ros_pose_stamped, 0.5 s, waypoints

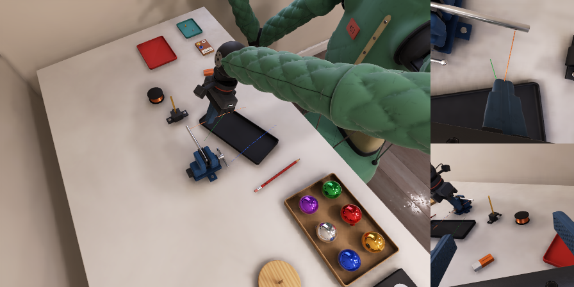R 594 -342 213, 64 76 -13, 77 -64 3, 110. L 706 107 82, 39 7 -92, 19 -98 0, 0. Camera 788 588 742, -9 -51 -86, -95 29 -7
right_pose: {position: {x: 0.5943, y: -0.3416, z: 0.2128}, orientation: {x: -0.678, y: -0.326, z: -0.601, w: 0.269}}
right_gripper: {position: 0.1100}
left_pose: {position: {x: 0.7059, y: 0.1066, z: 0.0818}, orientation: {x: -0.975, y: -0.095, z: -0.201, w: 0.018}}
left_gripper: {position: 0.0000}

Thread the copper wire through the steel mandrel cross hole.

right_pose: {position: {x: 0.5942, y: -0.3417, z: 0.2129}, orientation: {x: -0.678, y: -0.326, z: -0.601, w: 0.270}}
left_pose: {position: {x: 0.7091, y: 0.1075, z: 0.0817}, orientation: {x: -0.975, y: -0.095, z: -0.201, w: 0.018}}
